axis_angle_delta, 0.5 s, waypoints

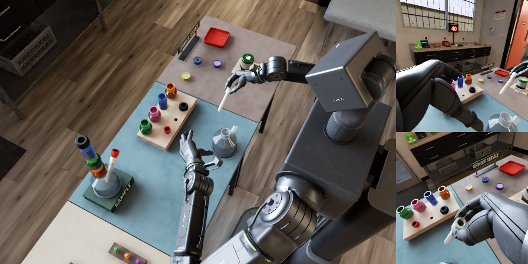R 436 -266 215, 33 69 -65, 74 -61 -27, 14, tips 13 27 104, 20 53 105, 5 54 105, -9 35 47, -18 35 43. L 403 17 262, 0 -77 -64, -94 22 -27, 81, tips 13 10 103, 18 -89 104, 3 -90 105, -11 -90 102, -24 -88 86. Base. Camera 121 509 1257, 27 -45 -85, -86 -50 0

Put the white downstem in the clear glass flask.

right position: -9.2 -2.7 -3.7; rotation: 0.92 -0.08 -0.39 15.0; gripper: 0.0; thumb: 0.2 2.3 -0.9; index: -0.2 -1.3 -0.5; middle: 0.0 -1.3 -0.6; ring: 0.0 0.0 0.0; little: 0.0 0.0 0.0
base: 0.0 0.0 0.0
